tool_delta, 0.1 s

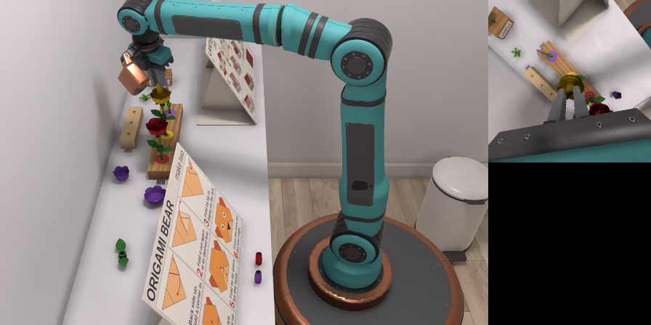R -237 821 1237, 9 98 15, 86 0 -52, 15. Base. Camera 1048, 0 67 74, 100 0 0

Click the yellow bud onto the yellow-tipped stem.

R497500516500500500486 B500500500
